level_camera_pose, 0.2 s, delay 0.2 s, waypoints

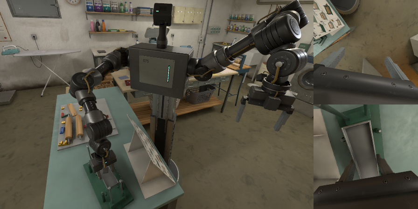R -225 716 485, 0 100 1, -79 1 -62, 56. L 361 311 419, 0 100 0, 94 0 -35, 110. Base. Camera 1668, 2 52 85, 100 -5 0
R444679371500600501421501438056 L590578355500600500594500465110 B500500500

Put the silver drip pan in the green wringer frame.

R444688371501600500422501438042 L591578355 B501500501
